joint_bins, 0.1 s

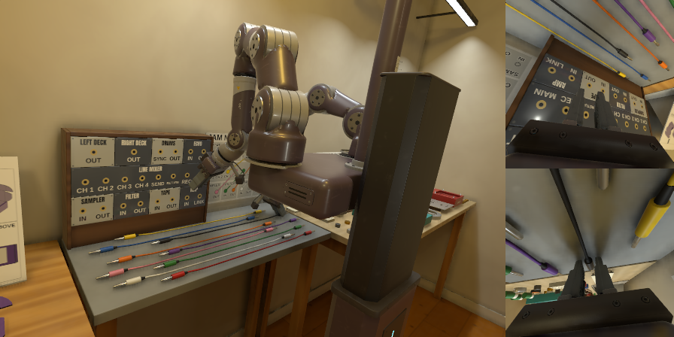R joints -8 67 31 76 104 -41 -9, 420 -283 20, 0 -64 -77, 100 1 0, 22. L joints -20 29 34 123 40 -45 7, 416 164 188, 58 26 -77, -41 91 0, 22. Torso joints 830. Base. Camera -372 647 456, 72 -66 -21, -65 -75 12

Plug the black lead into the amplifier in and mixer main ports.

128 128 128 128 128 128 128 0 128 128 128 128 128 128 128 58 128 128 128 128
